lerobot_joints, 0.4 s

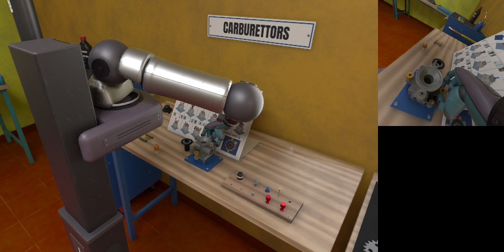R joints 66 103 64 87 -59 61 -77, 433 -53 50, -20 1 -98, 7 100 0, 5, tips 16 33 107, 18 60 109, 6 45 62, -10 43 56, -22 42 51. Torso joints 914. Base. Camera -316 -592 657, 66 58 -48, 65 -76 -2
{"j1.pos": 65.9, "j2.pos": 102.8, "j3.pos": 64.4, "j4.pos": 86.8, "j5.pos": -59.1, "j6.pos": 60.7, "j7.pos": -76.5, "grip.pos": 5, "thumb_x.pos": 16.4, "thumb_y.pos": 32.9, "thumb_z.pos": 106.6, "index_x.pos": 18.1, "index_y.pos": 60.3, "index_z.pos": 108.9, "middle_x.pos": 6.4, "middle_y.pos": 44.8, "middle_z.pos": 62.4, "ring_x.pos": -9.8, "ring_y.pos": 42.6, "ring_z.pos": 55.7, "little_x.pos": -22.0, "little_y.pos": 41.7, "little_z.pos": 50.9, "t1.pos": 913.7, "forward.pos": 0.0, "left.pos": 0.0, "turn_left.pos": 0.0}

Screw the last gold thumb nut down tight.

{"j1.pos": 65.9, "j2.pos": 102.8, "j3.pos": 64.3, "j4.pos": 86.8, "j5.pos": -59.1, "j6.pos": 60.6, "j7.pos": -76.5, "grip.pos": 11, "thumb_x.pos": 16.6, "thumb_y.pos": 27.8, "thumb_z.pos": 106.5, "index_x.pos": 19.1, "index_y.pos": 64.1, "index_z.pos": 109.0, "middle_x.pos": 6.5, "middle_y.pos": 44.6, "middle_z.pos": 63.1, "ring_x.pos": -10.0, "ring_y.pos": 42.0, "ring_z.pos": 56.1, "little_x.pos": -21.3, "little_y.pos": 40.8, "little_z.pos": 51.7, "t1.pos": 913.6, "forward.pos": 0.0, "left.pos": 0.0, "turn_left.pos": 0.0}
